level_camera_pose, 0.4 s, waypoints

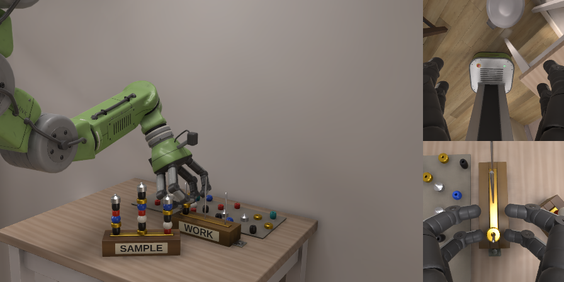R -29 370 962, 48 83 -29, -52 0 -86, 27, tips 18 -22 131, 18 21 131, -18 21 130, -18 -21 131. L -562 266 1033, 0 100 0, 98 0 18, 126, tips 18 74 147, 18 -74 147, -18 -74 147, -18 74 147. Base. Camera 1253, 1 23 97, 100 -3 0
R493592490548583471448500414027t500500500i500500500m500500500r500500500 L360567508500600500598500518126t500500500i500500500m500500500r500500500 B500500500

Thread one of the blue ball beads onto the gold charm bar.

R493584492549583472451500413027i500501500
